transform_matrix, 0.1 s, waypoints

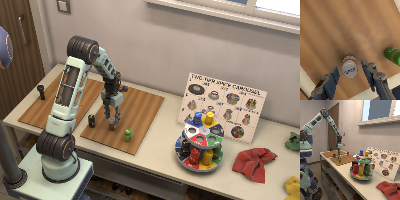R 478 -22 96, -1 0 -100, -30 -95 0, 53. Base. Camera -556 -506 1302, 70 19 -68, 32 -94 6
matrix: 0.953 -0.303 -0.009 0.478 -0.303 -0.953 0.003 -0.022 -0.010 0.000 -1.000 0.096; gripper: 0.053
base: 0.000 0.000 0.000

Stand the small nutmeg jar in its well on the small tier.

matrix: 0.953 -0.303 -0.007 0.477 -0.303 -0.953 0.003 -0.022 -0.008 0.000 -1.000 0.084
base: 0.000 0.000 0.001
